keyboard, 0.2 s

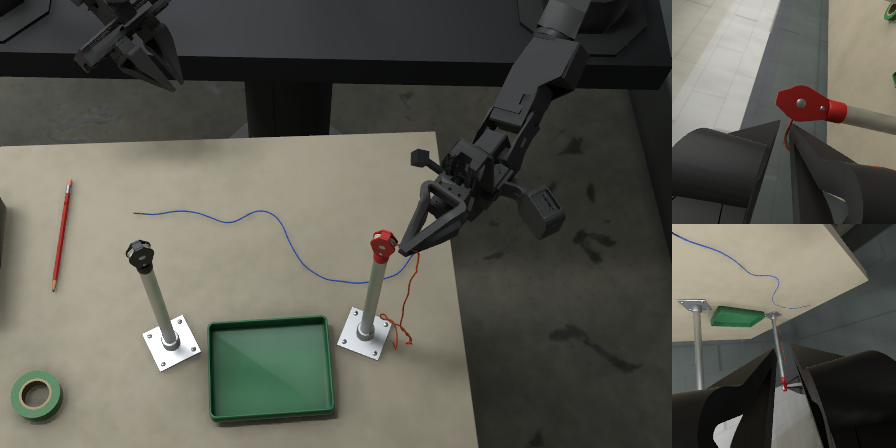R -170 994 703, 68 48 -55, 61 5 79, 14. L 119 881 416, -61 4 -79, 3 100 2, 10. Camera 1178, 4 89 45, 100 -4 0

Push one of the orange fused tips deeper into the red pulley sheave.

-
